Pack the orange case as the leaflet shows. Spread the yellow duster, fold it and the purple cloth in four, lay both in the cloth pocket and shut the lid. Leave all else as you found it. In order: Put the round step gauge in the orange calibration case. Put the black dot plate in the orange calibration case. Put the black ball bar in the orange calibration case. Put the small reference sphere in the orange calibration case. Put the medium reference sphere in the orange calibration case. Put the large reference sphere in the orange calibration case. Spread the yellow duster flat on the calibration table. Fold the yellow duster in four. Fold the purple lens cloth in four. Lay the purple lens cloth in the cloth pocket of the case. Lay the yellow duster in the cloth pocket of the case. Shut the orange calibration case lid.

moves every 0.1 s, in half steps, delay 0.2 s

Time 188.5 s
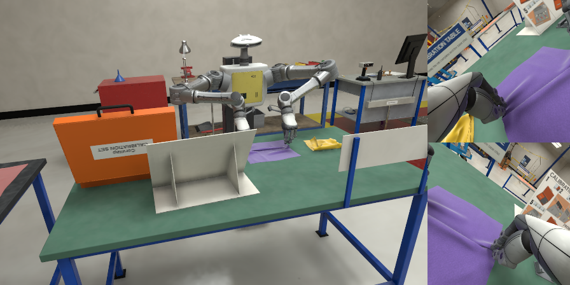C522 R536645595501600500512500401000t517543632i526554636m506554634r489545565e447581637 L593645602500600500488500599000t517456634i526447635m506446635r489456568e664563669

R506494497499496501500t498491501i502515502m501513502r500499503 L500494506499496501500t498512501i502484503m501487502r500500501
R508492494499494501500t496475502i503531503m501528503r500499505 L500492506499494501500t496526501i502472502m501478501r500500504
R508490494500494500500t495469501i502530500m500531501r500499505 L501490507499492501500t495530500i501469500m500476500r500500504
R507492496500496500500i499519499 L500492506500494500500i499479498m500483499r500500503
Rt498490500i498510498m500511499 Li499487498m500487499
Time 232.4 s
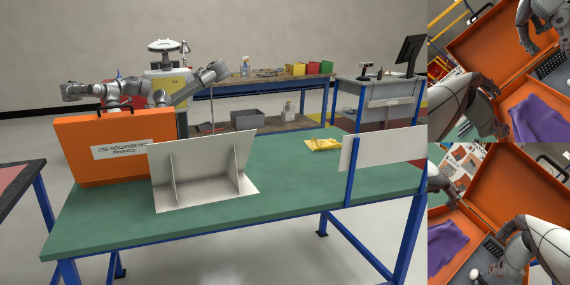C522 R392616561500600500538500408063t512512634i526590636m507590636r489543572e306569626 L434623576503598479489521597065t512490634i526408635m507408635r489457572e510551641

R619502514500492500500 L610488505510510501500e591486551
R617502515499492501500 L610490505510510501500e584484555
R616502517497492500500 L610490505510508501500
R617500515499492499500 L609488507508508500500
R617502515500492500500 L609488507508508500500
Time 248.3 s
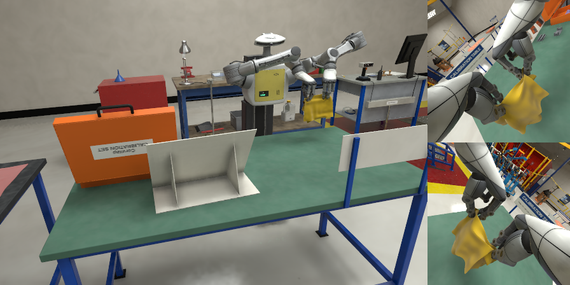C522 R626594631500600499564500423000t517541635i530555636m507557637r489546561e524556638 L652593637500600500525500597000t517456633i526439636m505442636r489453560e724528722

Rt504532485 Lt503474488 B500489500
Rt504532485 Lt503474488 B499483500
Rt504532485 Lt503474488 B499478501
Rt504532485 Lt503474488 B499472501
Rt504532485 Lt503474488 B499466501
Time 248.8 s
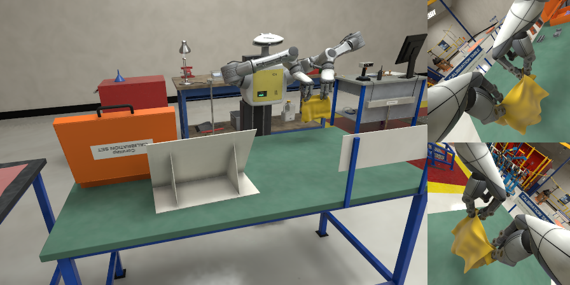C522 R620594630500600499564500423000t517541635i530555636m507557637r489546561e518556636 L646593636500600500525500597000t517456633i526439636m505442636r489453560e717528720

Rt504532485 Lt503474488 B498460500
Rt504532485 Lt503474488 B498455500
Rt504532485 Lt503474488 B498451501
Rt504532485 Lt503474488 B498447501
Rt504532485 Lt503474488 B497442501
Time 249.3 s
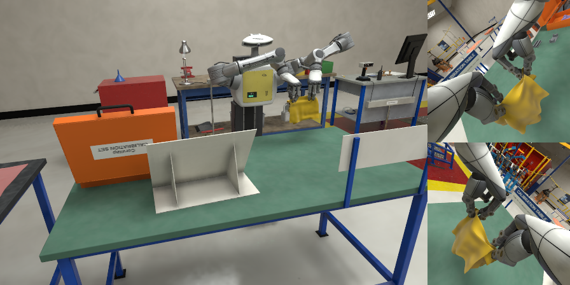C522 R599594627500600499564500423000t517541635i530555636m507557637r489546561e498556633 L626593633500600500524500597000t517456633i526439636m505442636r489453560e697528717

Rt504532485 Lt503474488 B497438501
Rt504532485 Lt503474488 B497434501
Rt504532485 Lt503474488 B497431501
Rt504532485 Lt503474488 B497428501
Rt504532485 Lt503474488 B497426501
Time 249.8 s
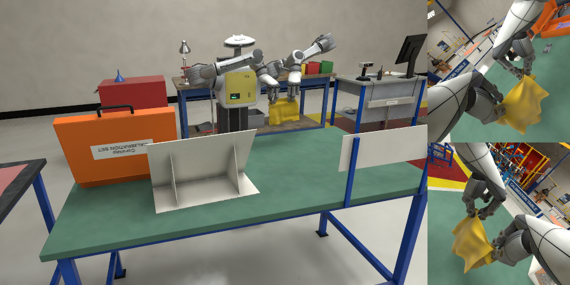C522 R568594621500600499564500423000t517541635i530555636m507557637r489546561e466556627 L595593627500600500524500597000t517456633i526439636m505442636r489453560e666528712

Rt504532485 Lt503474488 B497424501
Rt504532485 Lt503474488 B497423501
Rt504532485 Lt503474488 B497422501
Rt504532485 Lt503474488 B496421501
Rt504532485 Lt503474488 B496420501
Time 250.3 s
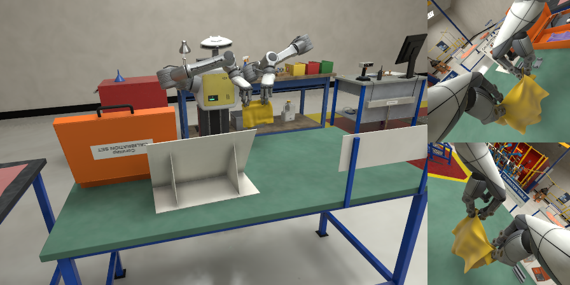C522 R534594615500600499564500424000t517541635i530555636m507557637r489546561e437556622 L561593622500600500524500597000t517456633i526439636m505442636r489453560e635528708

Rt504532485 Lt503474488 B497421501
Rt504532485 Lt503474488 B497422501
Rt504532485 Lt503474488 B497423501
Rt504532485 Lt503474488 B497425501
Rt504532485 Lt503474488 B497427501
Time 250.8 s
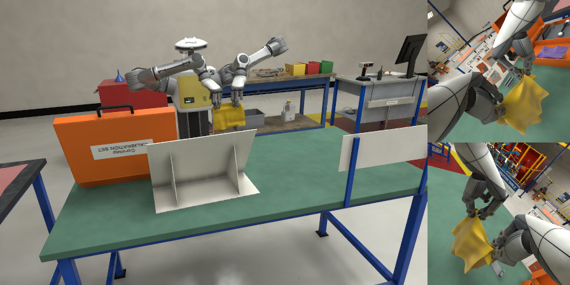C522 R495594608500600499565500424000t517541635i530555636m507557637r489546561e397556614 L521593615500600500523500597000t517456633i526439636m505442636r489453560e596528701

Rt504532485 Lt503474488 B497430501
Rt504532485 Lt503474488 B497433501
Rt504532485 Lt503474488 B497436501
Rt504532485 Lt503474488 B497439501
Rt504532485 Lt503474488 B498443501
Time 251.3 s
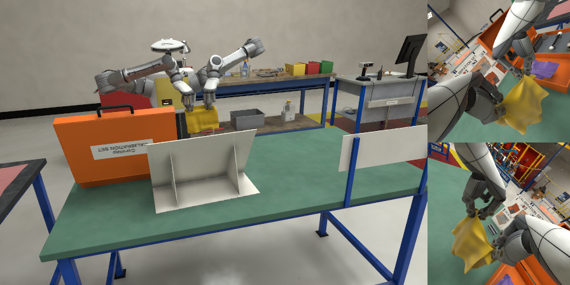C522 R460594602500600499565500424000t517541635i530555636m507557637r489546561e362556607 L486593608500600500523500597000t517456633i526439636m505442636r489453560e560528695

Rt504532485 Lt503474488 B498448501
Rt504532485 Lt503474488 B498453501
Rt504532485 Lt503474488 B498458501
Rt504532485 Lt503474488 B499463501
Rt504532485 Lt503474488 B499468500
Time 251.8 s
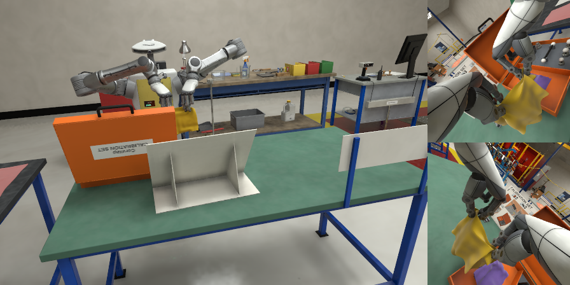C522 R432594597500600499565500424000t517541635i530555636m507557637r489546561e330556601 L458593603500600500523500597000t517456633i526439636m505442636r489453560e528528689

Rt504532485 Lt503474488 B499474500
Rt504532485 Lt503474488 B499480500
Rt504532485 Lt503474488 B499486500
Rt504532485 Lt503474488 B499491500
Rt504532485 Lt503474488
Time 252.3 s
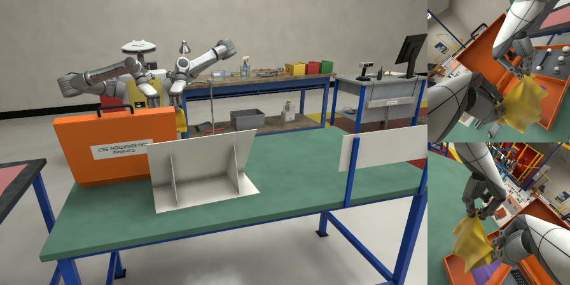C522 R420594594500600499565500424000t517541635i530555636m507557637r489546561e319556599 L446593601501600500522500597000t517456633i526439636m505442636r489453560e517528687

Rt504532485 Lt503474488
Rt504532485 Lt503474488
Rt504532485 Lt503474488
Rt504532485 Lt503474488
Rt504532485 Lt503474488
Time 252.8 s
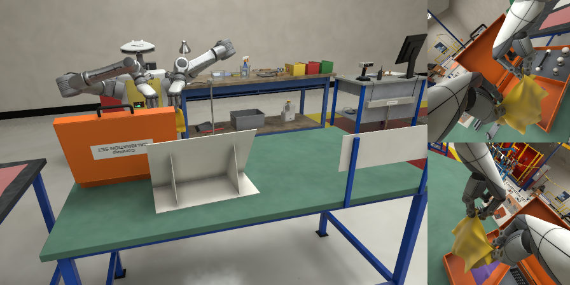C522 R419594594500600499565500424000t517541635i530555636m507557637r489546561e317556599 L445593601500600500522500597000t517456633i526439636m505442636r489453560e515528687

Rt504532485 Lt503474488
Rt504532485 Lt503474488
Rt504532485 Lt503474488
Rt504532485 Lt503474488
R497498503500500500500t504532485 L497498503t503474488
Rt504532485 Lt503474488
R483504503t504532485 L486504503t503474488
R463514503500500500500t504532485 L466516503500502500500t503474488
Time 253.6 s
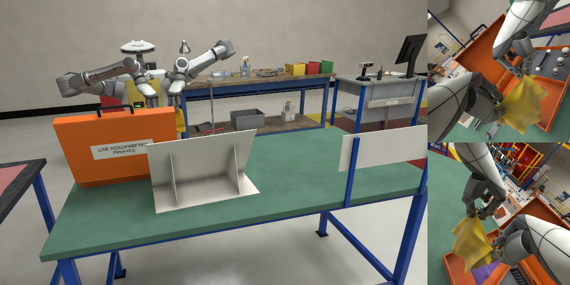C522 R419594594500600499565500424000t517541635i530554636m507557637r489546561e317556599 L445593601500600500522500597000t517456633i526439636m505442636r489453560e515528687

R435528503500502500500t504532485 L439530502t503474488
R412540503t504532485 L417542502500502500500t503474488
R412560509501502499500t504532485 L417560507500502500500t503474488
R431580516503502500500t504532485 L435580514t503474488e477538429
R460592511t504532485 L465594513499502501500t503474488e489554441
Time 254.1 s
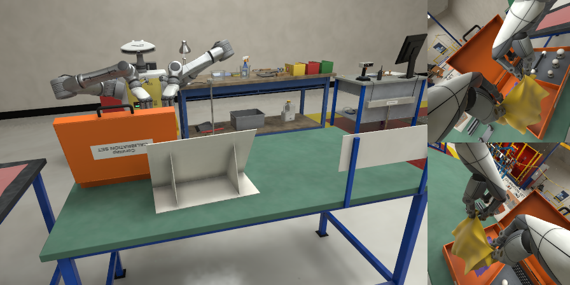C522 R406600595500600499564499423000t517541635i530554636m507557637r489546561e302561600 L432600601500600500524500597000t517456633i526439636m505442636r489453560e509530674

R486594500t504532485 L489596500t503474488
R501588482t504532485 L506590480t503474488
R506578460t504532485 L511580460t503474488
R510570442t504532485 L514570443t503474488
R511564432t504532485 L515564433t503474488
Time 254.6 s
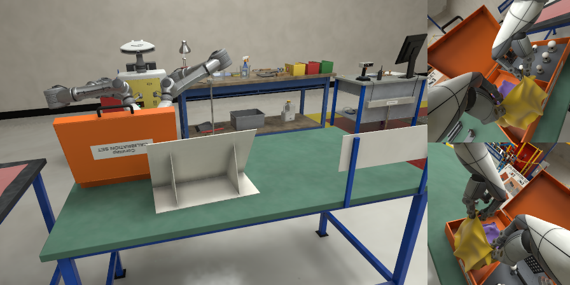C522 R400623593500600500564500423000t517541635i530554636m507557637r489546561e297574600 L426623599500600500525500597000t517456633i526439636m505442636r489453560e508545661

R514562426t504532485 L517562426t503474488e483544463
R514560424t504532485 L520560424t503474488
R514556426t504532485 L520554426t503474488
R511548435t504532485 L517548435t503474488
R508540446t504532485 L514540446t503474488
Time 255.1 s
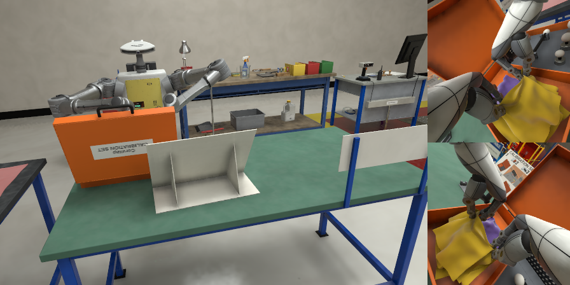C522 R404639575500600501564501423000t517541635i530554636m507557637r489546561e301584599 L430639581500600501525499597000t517456633i526439636m505442636r489453560e504556653

R507532456t504532485 L511532458t503474488
R503522472t504532485 L510520473t503474488
R499510487t504532485 L506510489t503474488
Rt504532485 Lt503474488
Rt504532485 Lt503474488
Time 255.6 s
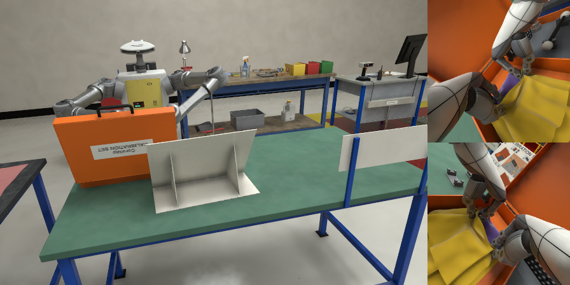C522 R407648564500600501564501423000t517541635i530554636m507557637r489546561e305588599 L432648570500600500525500597000t517456633i526439636m505442636r489453560e502562649

Rt504532485 Lt503474488
Rt504532485 Lt503474488
Rt503528488i492488495m499486492r500500501 L503498500t502479491i497512495m501512493r500501501
R499496501t501511495i495500499m500499496r500498505 Lt499496497i499500498m502499497r500502505
Rt499493499i497512500m499513499r500497508 L501496501t497513500i500488500m501485499r500503508
R499496501t498487500i500514500m498515500r500500507 Lt497519501i500486500m500485499r500501506
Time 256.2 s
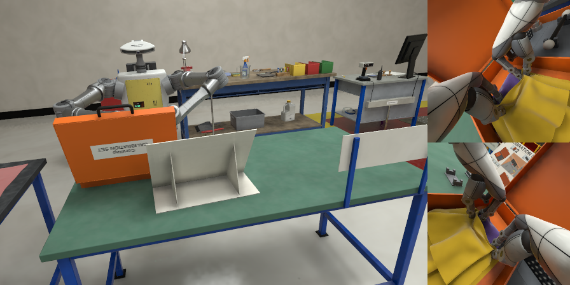C522 R407648564500600500564500423000t517541635i528556636m509556636r489546561e305588599 L433648570500600500525500597000t517456633i525439636m506442636r489454561e502562648

Rt497484501i499516500m498516501r500499506 Lt496521501i500485500m500483500r500501506
Rt498491500i499509499m499507500 Lt498511501i500493500m500492500
R501494493t500497500i499503499m500501500 L503494492t499503500i500498500r500501503
R503490477t500501500i500499499 L508490477
R503472469 L511472469m500501500e482472490
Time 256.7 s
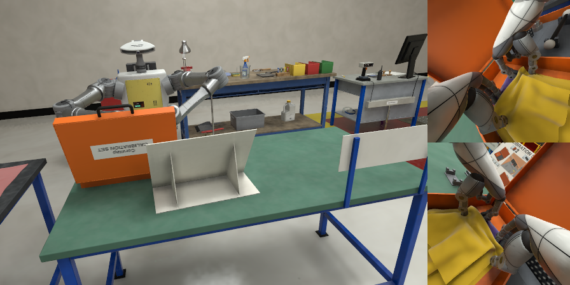C522 R406648564500600500564500423030t515528634i525573636m506574635r490543571e305588599 L433648569500600500525500597038t514477634i525423635m507423635r489457571e501562648

R498452470 L511450475
R493426482 L510422487
R489406500 L507402504
R470404510499504499500 L497390511496498499500e493426521
R441418511500508500500 L483388511493494499500
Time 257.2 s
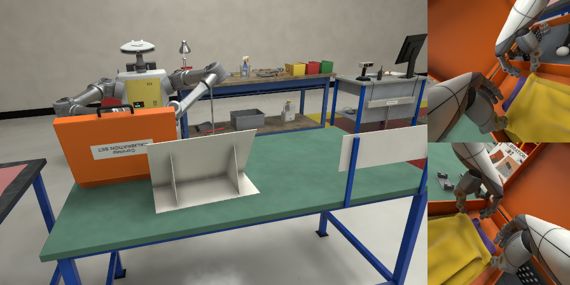C522 R406637557500600500564500423028t515529634i525573635m507573636r490543571e305581598 L436636563500600500525500597036t514476634i525423635m507423635r489457571e500550650

R412444509500512500500 L469390506489492500500
R397464507501514501500 L460394500486488500500
R391478507501516501500 L455396497483486500500e475456503
R390480509501516501500 L453396499483486500500e469454500
R390480509501516501500 L453396499482488499500e466454500
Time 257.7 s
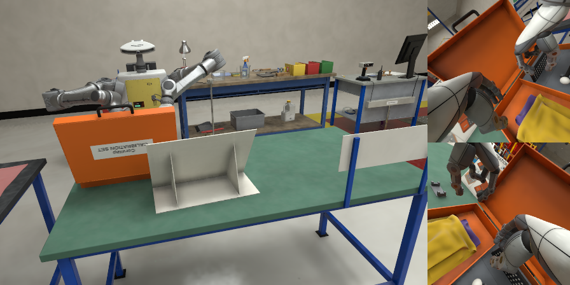C522 R391621559500600499558499418027t515529634i525573635m507572636r490543571e291573602 L431611565500600492519508598036t514476634i525423635m507423635r489457571e498538654

R388480507501518501500 L455396497482488499500e465456499
R388482507501518501500 L453398490480486500500e459460493
R390480509501516501500 L455402480480486500500e453466487
R390480509501516501500 L453408465479486501500e443472480
R391478507500516500500 L455416449479484501500
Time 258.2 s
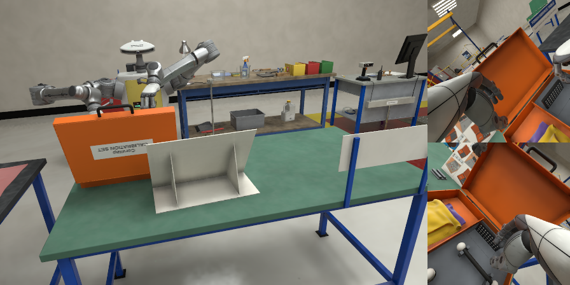C522 R360616560500600500544500410027t515529634i525573635m507572636r490543571e265567617 L418582561502597474506525597036t514476634i525423635m507423635r489457571e487524654

R391480507500516500500 L456428434477484500500
R391480507501516501500 L459438422477484500500
R395480509501516501500 L462446417477484500500
R401478509501516501500 L463450412477486500500e415514455
R417482507501514501500 L464452411477486500500e411518456
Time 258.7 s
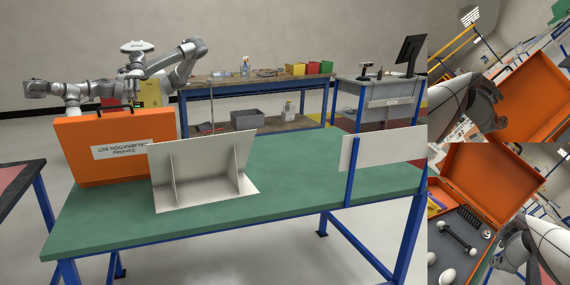C522 R331611562500600500531500405027t515529634i525573635m507572636r490543571e249561635 L407563545507591458493542590036t514476634i525423635m507424635r489457571e470522645

R435484506500510500500 L466452410477486500500e405528456
R462492504500506500500 L480464407480488500500e411540456
R486496503 L495480402484492499500e416552459
L510492414e431554465
L514500435e445550473
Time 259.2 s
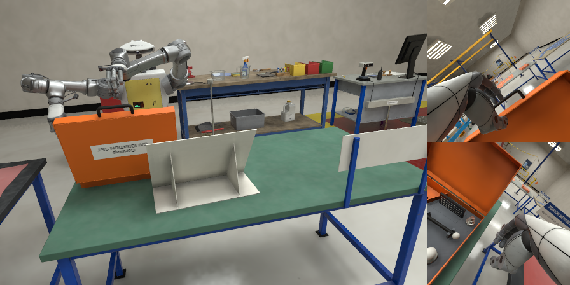C522 R314608563501600500522500402027t515529634i525573635m507572636r490543571e243557645 L399552520512583446483555581036t514476634i525423635m507424635r489457571e447528635

L514500463496500501500
L507498487
hold
hold
R501498501
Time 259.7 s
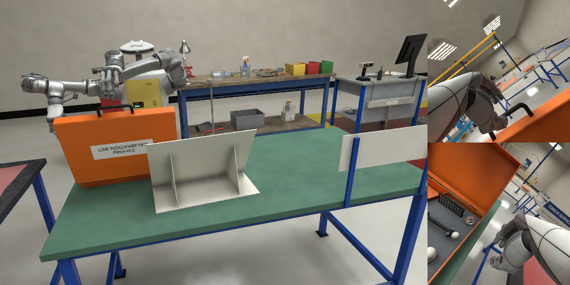C522 R314608563500600500522500402027t515529634i525573635m507572636r490543571e243557645 L400552508513582444482557580036t514476634i525423635m507424635r489457571e440534632

hold
L504500504
R504496501 L507498504
L507498504
hold
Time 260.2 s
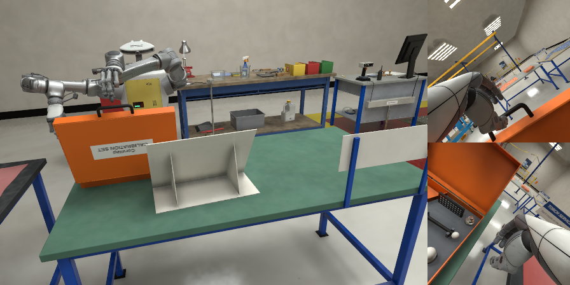C522 R314608562500600500522500402027t515529634i525573635m507572636r490543571e243557645 L401552508513582444482558580036t514476634i525423635m507424635r489457571e441534632

hold
hold
L504510496t500498500i500503500m500502500
L507522487t501495500i500506500m500506500
L508534480t501492500i500509500m500509500
L507534479t502490500i500510500m500510500
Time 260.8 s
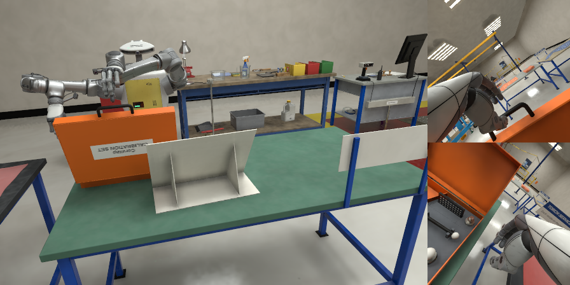C522 R315608562500600500522500402027t515529634i525573635m507572636r490543571e243557645 L401553507513582444482558580035t514475634i525424635m507424635r489457571e441535632

L506532483t501491501i500505500m500504501
R501498504 L506524486497500500500t500498500i500505500m500504500
L506514494t500498500m500503500
Lt500498499m500502499
Lt501492498i499503499m500503499r500499498
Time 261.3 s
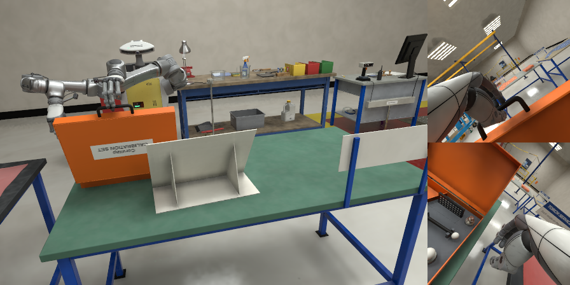C522 R315608562500600500522500402027t515529634i525573635m507572636r490543571e243557645 L403562501513581443482558579013t516465634i525436636m507435635r489457571e438543628

Lt500500501i500499500m500501500r500499500
L501498504t499500500i500501500m500499500
L501496507t500494498i500503499m500502499r500500499
L496492527503500500500t500499500i500499500m500500501r500501501
L493486552m500500501e528462514
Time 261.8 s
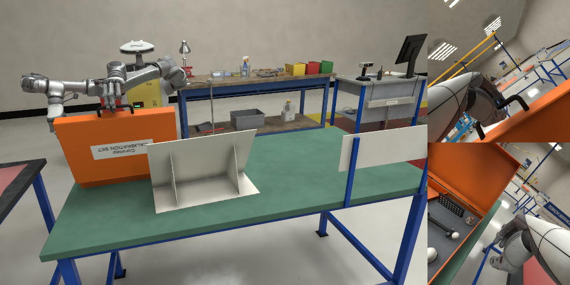C522 R315608562500600500522500402027t515529634i525573635m507572636r490543571e243557645 L403562501513581443482558579008t517462634i525439635m507437634r489456571e438543628

L486478582504500501500t500500501i500502500r500500501e544442524
L482476603507500501500t500501500i500501500e548438531
L478480613510500501500i500502500e544442532
L478490613510500501500t500501500i500502499m500502499e537450531
L478498613510500501500e531456531
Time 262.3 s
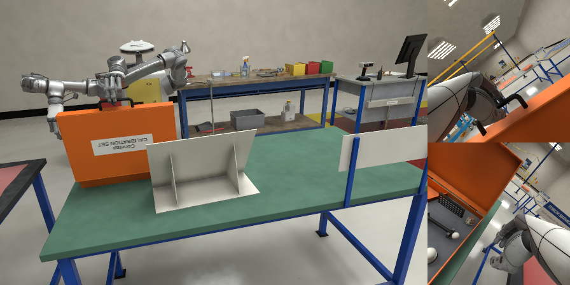C522 R315608563500600500522500402027t515529634i525573635m507572636r490543571e243557645 L398558521512583446482556581010t517462634i526436636m507436636r489456571e450529635

L478508613510500501500m500502499e526462528
L476514615511500503500e520466525
L476520612513500501500e514472523
L478530610511500500500e510478518
L478536608510500501500m500499500e506484514
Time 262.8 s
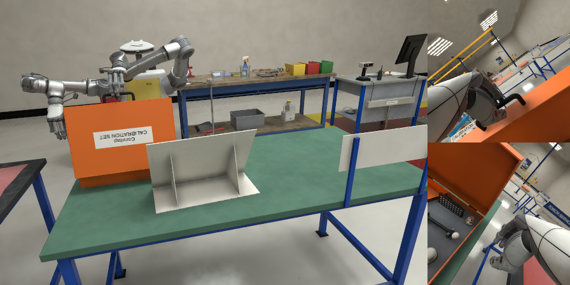C522 R315608562500600500522500402027t515529634i525573635m507572636r490543571e243557645 L392560549510587451481550585009t516462634i526437635m507437635r489456571e459519644

L478544605510498501500i499500500m500499500e500488508
L480552599511498500500i500499500e496494504
L480560596511500500500e492500497
L482566592510500501500e487504493
L483572588510498501500t500499500e482510487
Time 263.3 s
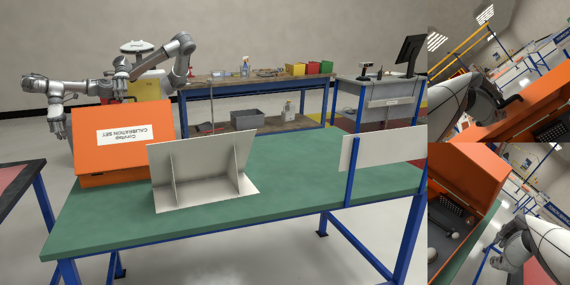C522 R315608562500600500522500402027t515529634i525573635m507572636r490543571e243557645 L387570573510589456481545587010t516463634i525437635m507436635r489456571e460515646

L483578582510498501500e476516482
L483584576510500501500e472524475
L485590572510500501500e469532469
L486594565510500501500t501497499e465540465
L489598559510500501500e463548463
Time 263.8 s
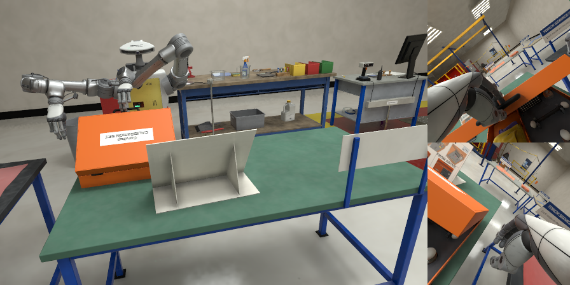C522 R315608562500600500522500402027t515529634i525573635m507572636r490543571e243557644 L382593595508593463480538590011t516464635i526437635m507436635r489456571e455519642

L490602552510500501500t501496499e460558461
L492604545510500501500e460566461
L493604535508498500500e463572461
L496602530507500501500e467574465
L499584521507500501500e476564473
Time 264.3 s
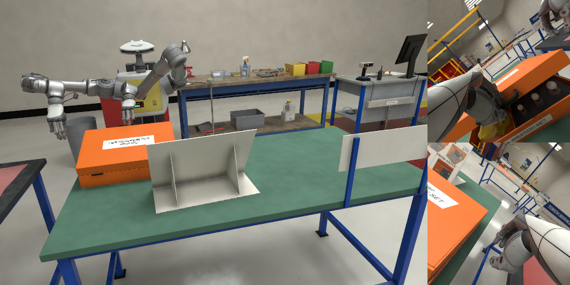C522 R315608562500600500522500402027t515529634i525573635m507572636r490543571e243557644 L379619608507595470479531593010t516463634i526437635m507436635r489456571e445534632

L500564514t501496499e486550480
L500544508m500499501e490534487
L501530504501500501500t501495499
L501514501
hold
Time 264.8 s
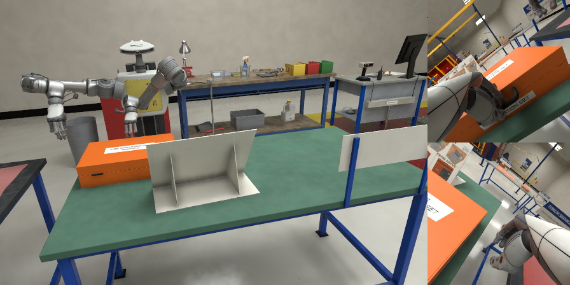C522 R315608563500600500522500402027t515529634i525573635m507572636r490543571e243557644 L378635611506596473479528594008t517461634i526436635m507437635r489456571e440545628

Lt500501500i499502500
Lt500502500
L503502500503500500500t499504500i499500500m500498500
L503500500t499507500i500496500m500493500
Lt498509501i500491500m500488500
L503498497m500487500
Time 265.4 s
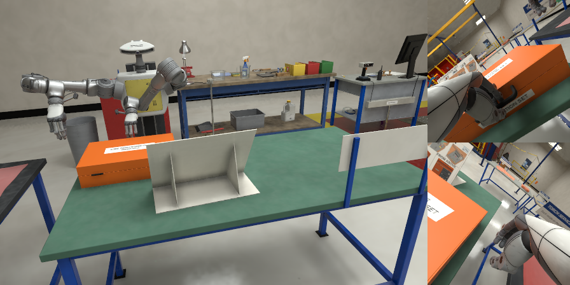C522 R315608563500600500522500402027t515529634i525573635m507572636r490543571e243558644 L378635611506596473479528594008t517461634i525436636m507437636r489456571e440546627

L503494497t499504500i500496500m500487500
L503478500m500487501
L503458503m500487501
L511442503m500488502
L524434501e541448521
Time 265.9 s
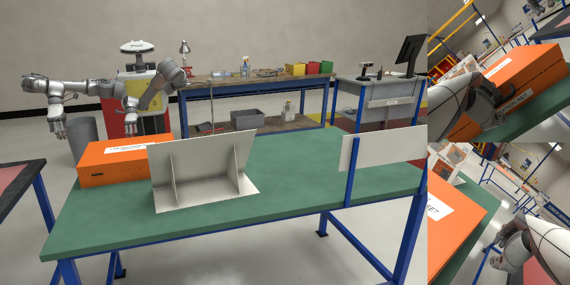C522 R315608563500600500522500402027t515529634i525573635m507572636r490543571e243558644 L378634613506596473479528594025t515470634i525428636m507430634r489456571e441544628

L551436489504500501500m500503501e574448528
L576444474507500501500m500507500e606456535
L592450464m500507499e622466542
L595452462504500501500m500504499e619474551
L590454463504500501500e609478555
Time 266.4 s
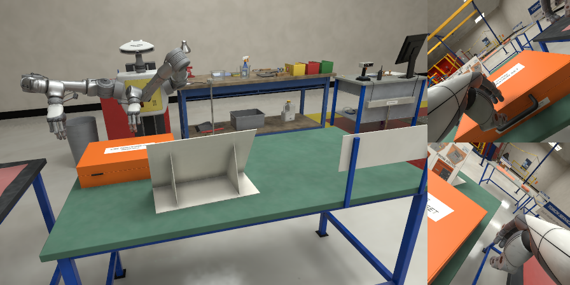C522 R315608562500600500522500402027t515529634i525573635m507572636r490543571e243557644 L389619609506597476479524595027t515470634i525428636m507425636r489456571e461532636

L582456466504500501500
L566464476503500500500
L548474483503500500500
L527486490
hold
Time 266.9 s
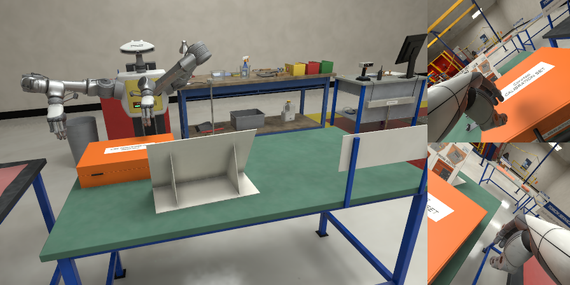C522 R315608563500600500522500402027t515529634i525573635m507572636r490543571e243557645 L409609601505598480479521596026t515471634i525428636m507428635r489456571e483528649

hold
hold
hold
hold
hold
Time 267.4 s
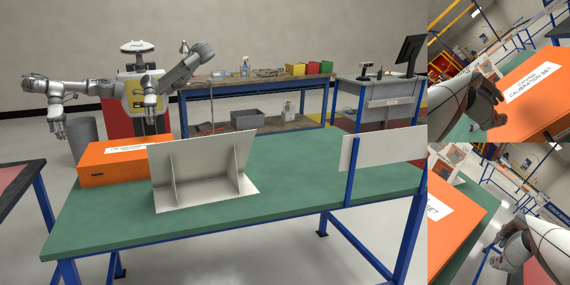C522 R315608562500600500522500402027t515529634i525573635m507572636r490543571e243557645 L411608600505598480479520596026t515471634i525428636m507428635r489456571e485528650

L500498503
hold
hold
hold
hold
hold
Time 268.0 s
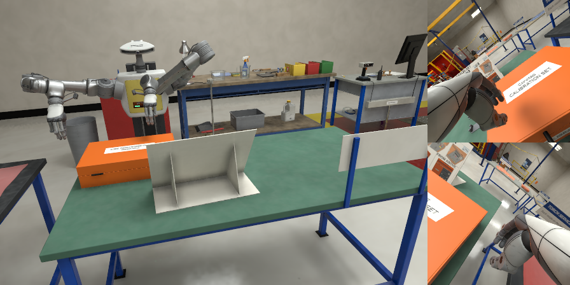C522 R315608562500600500522500402027t515529634i525573635m507572636r490543571e243557645 L411608600505598480479520596026t515471634i525428636m507428635r489456571e484528650

hold
hold
hold
hold
hold
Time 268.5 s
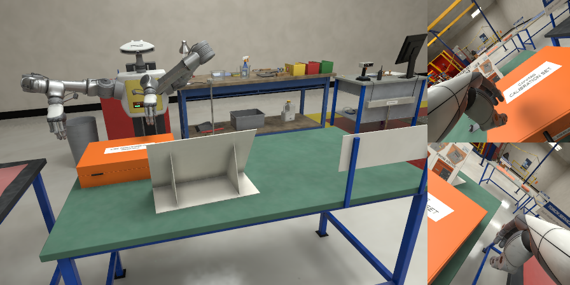C522 R315608562500600500522500402027t515529634i525573635m507572636r490543571e243557645 L411608600505598480479520596026t515471634i525428636m507428635r489456571e484528650

done
